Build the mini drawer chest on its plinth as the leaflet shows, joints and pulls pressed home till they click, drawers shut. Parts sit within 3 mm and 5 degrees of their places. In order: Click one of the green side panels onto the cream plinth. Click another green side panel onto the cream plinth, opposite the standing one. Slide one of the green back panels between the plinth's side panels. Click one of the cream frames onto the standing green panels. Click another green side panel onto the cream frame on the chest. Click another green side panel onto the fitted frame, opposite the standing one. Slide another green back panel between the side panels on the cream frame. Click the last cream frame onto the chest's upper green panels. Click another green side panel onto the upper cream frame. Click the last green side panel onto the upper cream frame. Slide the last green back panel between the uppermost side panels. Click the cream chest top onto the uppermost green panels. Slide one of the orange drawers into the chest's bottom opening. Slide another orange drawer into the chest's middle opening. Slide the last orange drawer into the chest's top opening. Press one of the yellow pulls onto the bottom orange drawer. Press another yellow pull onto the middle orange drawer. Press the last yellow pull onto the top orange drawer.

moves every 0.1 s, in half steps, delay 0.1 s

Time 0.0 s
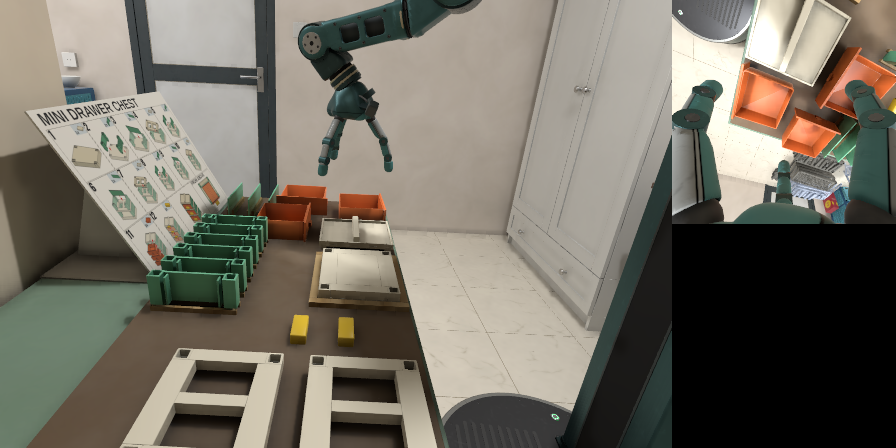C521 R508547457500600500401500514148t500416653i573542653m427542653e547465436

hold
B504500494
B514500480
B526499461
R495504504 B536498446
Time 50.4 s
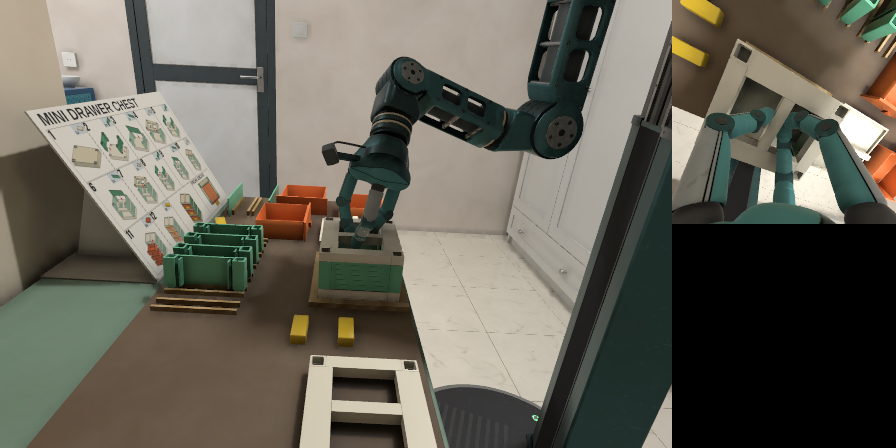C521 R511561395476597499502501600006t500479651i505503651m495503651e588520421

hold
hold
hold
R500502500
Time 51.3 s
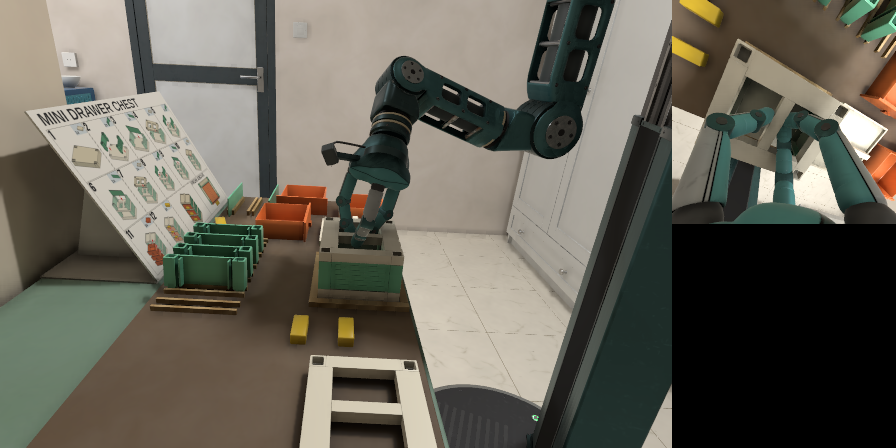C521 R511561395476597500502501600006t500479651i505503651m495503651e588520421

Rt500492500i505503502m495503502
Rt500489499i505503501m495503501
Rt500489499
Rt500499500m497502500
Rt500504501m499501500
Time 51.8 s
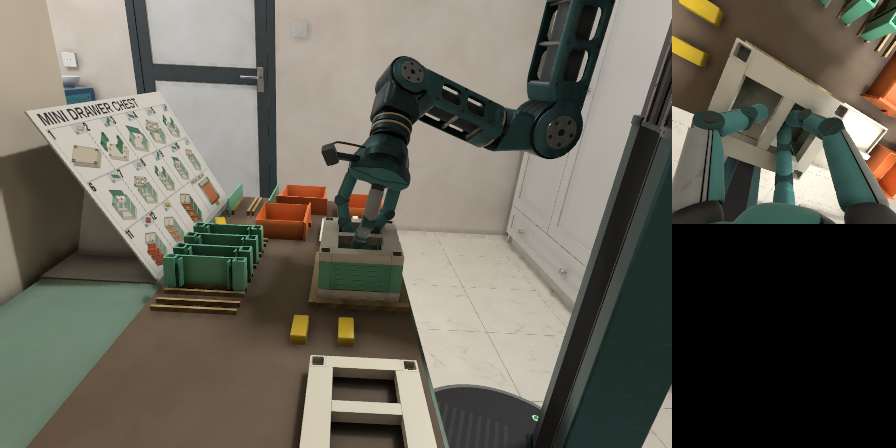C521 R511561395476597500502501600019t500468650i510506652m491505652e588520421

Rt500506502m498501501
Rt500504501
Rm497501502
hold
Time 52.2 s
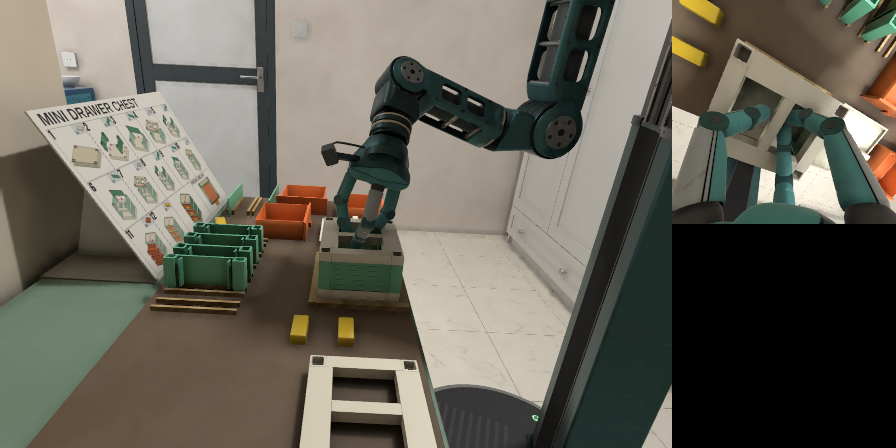C521 R511561395476597500502501600017t500473652i510506652m490506652e588520421

hold
R500476500t500507501i507504500m493504499
R494454499500504500500m491505499
R462450490498518496500m494504499
R424464480495534493500m498501500
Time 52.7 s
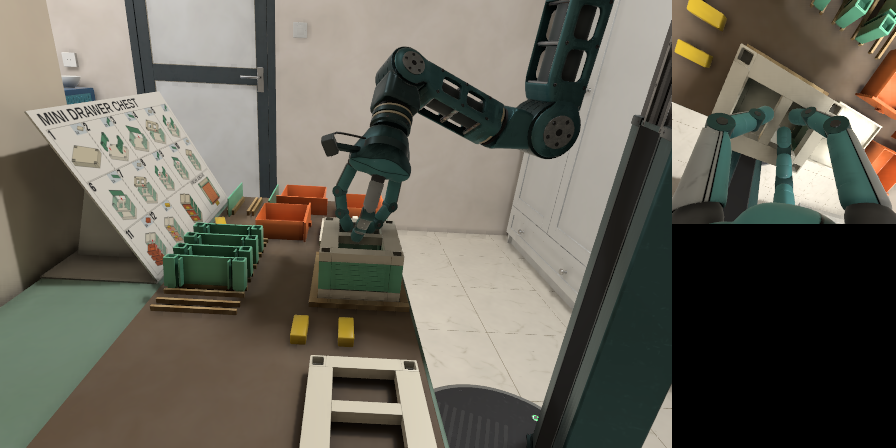C521 R510557395476597500503501600021t500479653i515509652m484509652e587520421

R393482469494550490500
R378496463494562487500m501499500
R376500463492570486500
R377502464492572486500
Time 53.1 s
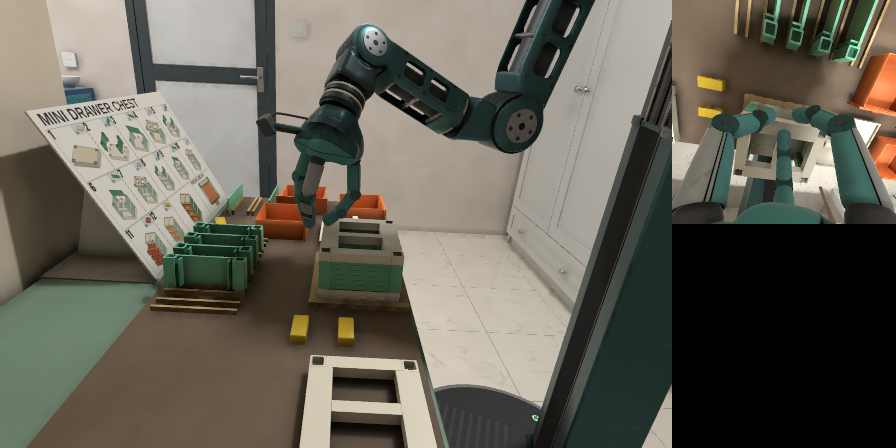C521 R490552389485599503536503593023t500481653i517510652m482510652e567517417

R383508467491568488500
R391518470493560489500
R405524473495548493500
R422528479496536495500
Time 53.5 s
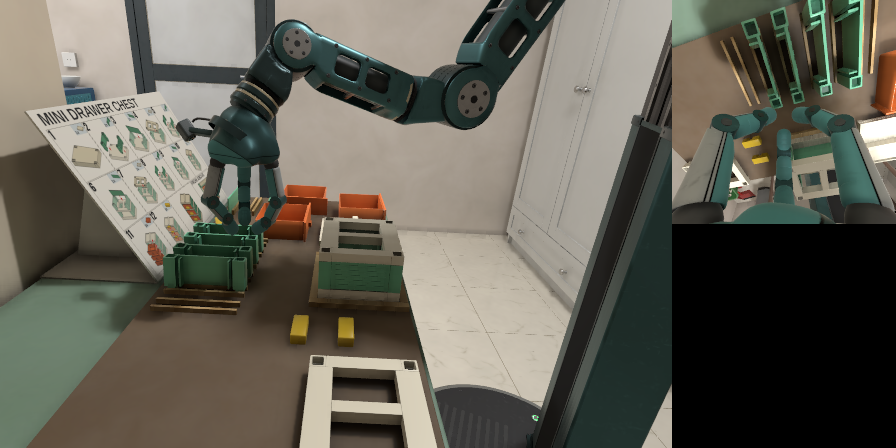C521 R466554383497600502576501565023t500481653i517510652m483510652e544507410

R451534486498524499500
R478536494499512502500
R494526499499504502500
R499510502499502502500
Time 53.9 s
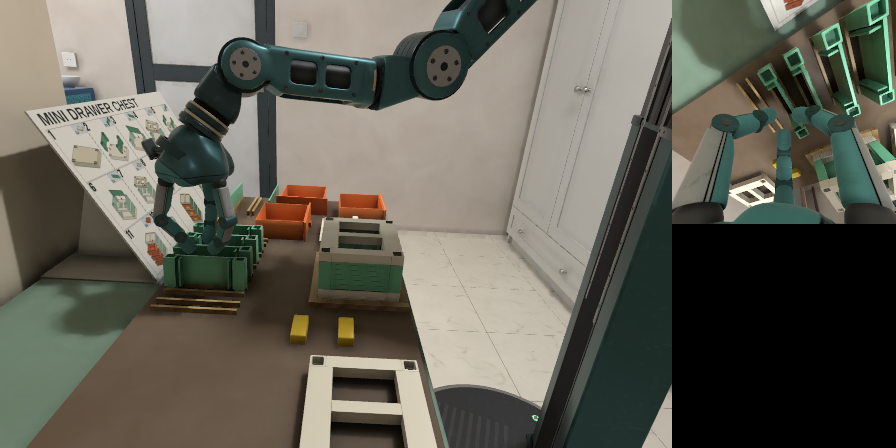C521 R454561379501600500587499549023t500481653i517510652m483510652e533498406

hold
hold
hold
hold
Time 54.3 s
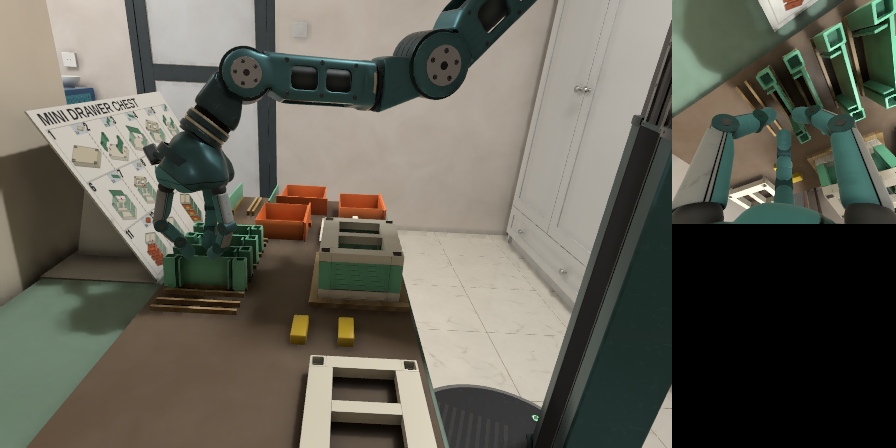C521 R454562379500600500587500548023t500481653i517510652m483510652e533498406

hold
R500504504497500498500
R499510509493500496500
R498518511493500496500
R499524506495500497500
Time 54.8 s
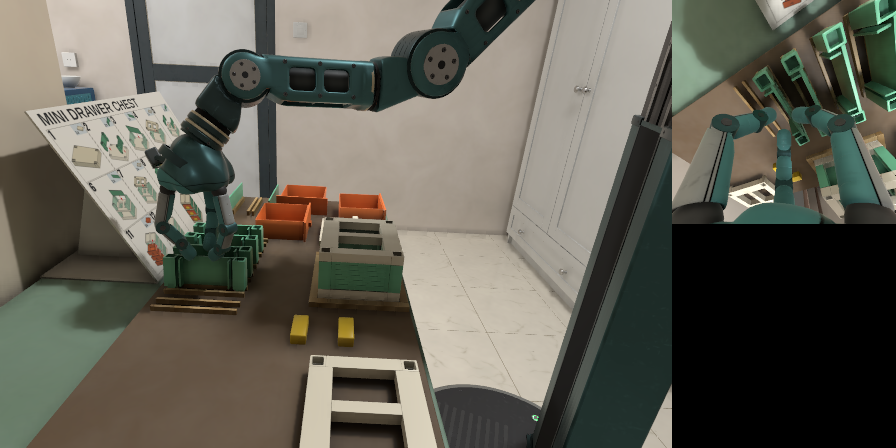C521 R454563380502600497587500548023t500481653i517510652m483510652e532498407

R501530503
R502530501
R502520501
hold
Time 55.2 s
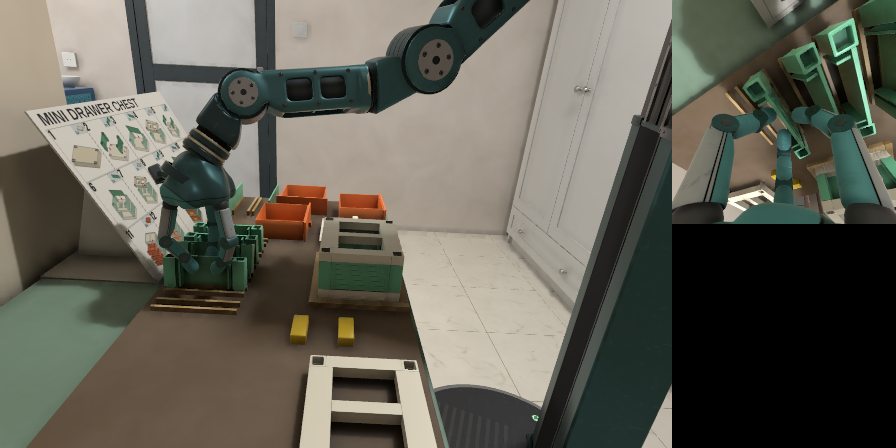C521 R454569381503600495587500548023t500481653i517510652m483510652e531496407

hold
hold
R500500500
hold
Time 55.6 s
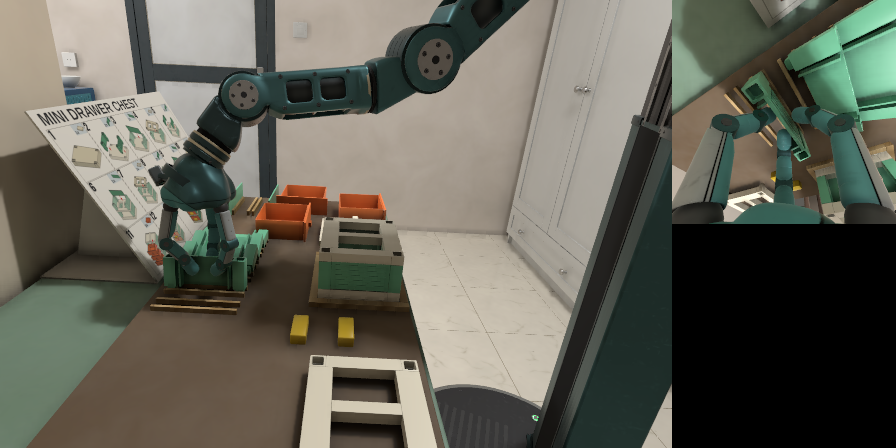C521 R454570381502600495587500548023t500481653i517510652m483510652e531496407

Rt500503500i498499500m502499500
Rt500505500i496498500m504498500
Rt500505500
Rt500505500i496498500m504498500
Rt500505500i496498500m504498500
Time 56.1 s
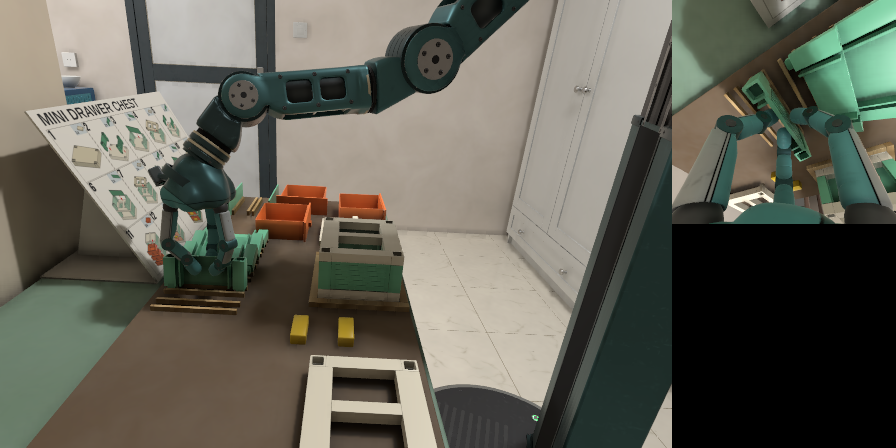C521 R454570381502600495587500548016t500485653i514508652m486508652e531496407

Rt500505500i496498500m504498500
Rt500505500i496498500m504498500
Rt500506500i500500499m504498500
Ri500500499m504498500
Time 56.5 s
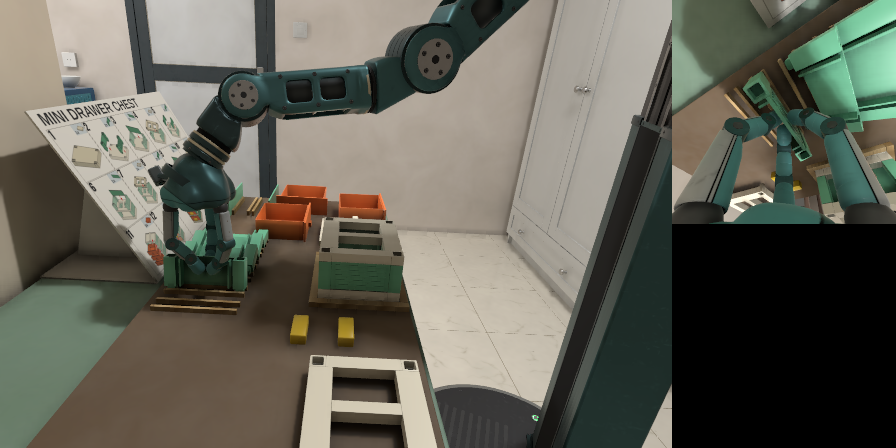C521 R454570381502600495587500548007t500490653i512507653m490506652e531496407

Rm504497500
hold
Rt500512493i486492493m512493492
Rt500522486i475486483m523487481
